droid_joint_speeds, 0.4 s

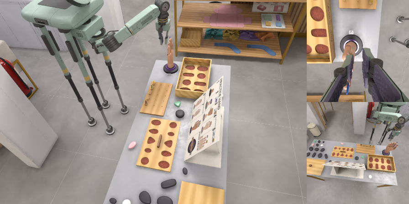R joints 38 120 -73 84 -60 109 133, 702 97 278, -2 0 -100, -98 -21 2, 16. Torso joints 609. Base. Camera 1274 -1027 1125, -36 55 -75, 89 44 -10

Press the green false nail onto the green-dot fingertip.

[0.53, -0.24, 0.00, 0.46, -0.15, -0.20, -0.14, 0.87, 0.000, 0.000, 0.000, 0.000]
